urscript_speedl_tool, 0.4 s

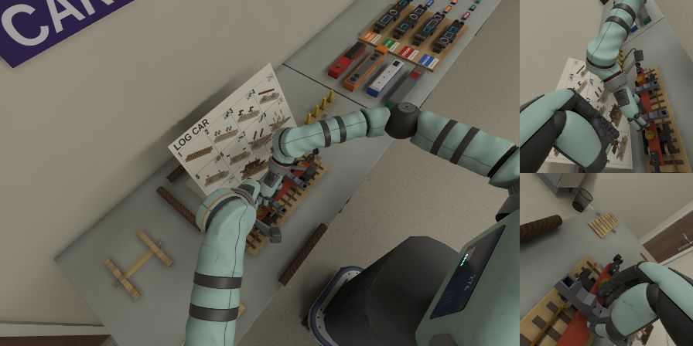R 0 766 344, 1 100 0, -67 1 -74, 26, tips 13 20 104, 20 58 106, 5 58 105. L -40 579 245, 0 100 0, -17 0 -99, 0, tips 18 -37 67, 15 -40 105, 5 -37 62. Base. Camera 1711, -4 87 49, 100 4 0

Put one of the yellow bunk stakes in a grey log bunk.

speedl(in_tool([0.002, -0.001, -0.089, 0.00, -0.01, 0.00]), a=5) # right
rq_move(175) # right
set_thumb([0.000, 0.000, 0.000]) # right
set_index([0.000, 0.000, 0.000]) # right
set_middle([0.000, 0.000, 0.000]) # right
speedl(in_tool([0.000, 0.000, 0.000, 0.00, 0.00, 0.00]), a=5) # left
rq_move(255) # left
set_thumb([0.000, 0.000, 0.000]) # left
set_index([0.000, 0.000, 0.000]) # left
set_middle([0.000, 0.000, 0.000]) # left
set_base([0.000, 0.000, 0.000])
